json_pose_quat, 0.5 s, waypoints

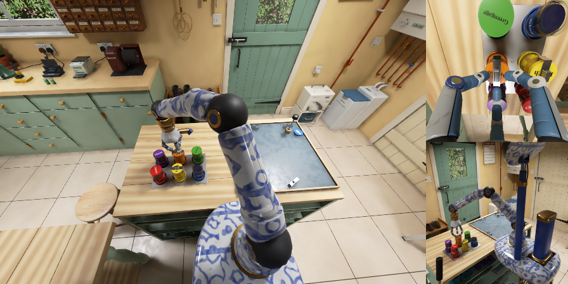R 499 298 133, 2 -3 -100, -88 48 -3, 31, tips 0 -24 147, 20 12 146, -20 12 146. Base. Head -4 50. Camera 17 145 743, 64 -5 -77, -8 -100 0
{"arm": {"position": [0.499, 0.298, 0.133], "rotation": [0.002, 0.511, -0.860, 0.018], "gripper": 0.031, "thumb": [0.000, -0.024, 0.147], "index": [0.020, 0.012, 0.146], "middle": [-0.020, 0.012, 0.146]}, "base": [0.000, 0.000, 0.000], "head": [-0.077, 0.871]}

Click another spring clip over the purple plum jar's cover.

{"arm": {"position": [0.483, 0.245, 0.152], "rotation": [0.002, 0.404, -0.915, 0.018], "gripper": 0.034, "index": [0.021, 0.013, 0.146], "middle": [-0.022, 0.013, 0.146]}}
